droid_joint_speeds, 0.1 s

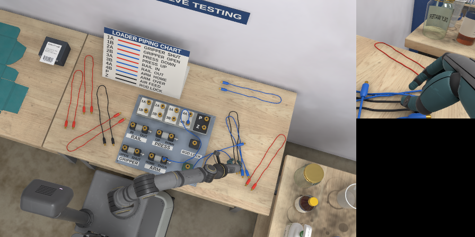R joints 59 22 2 106 61 3 -14, 394 -444 74, 60 -3 -80, -2 -100 2, 6, tips 13 26 104, 13 53 106, 5 37 62. Torso joints 495. Base. Camera -39 -263 1957, 28 7 -96, 29 -96 2

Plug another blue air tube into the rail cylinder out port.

[-0.47, 0.09, 0.29, 0.02, 1.56, -1.40, -0.24, 0.92, 0.000, 0.000, 0.000, 0.000, 0.000, 0.000, 0.000, 0.000, 0.000, 0.001, 0.000, 0.000, 0.00]
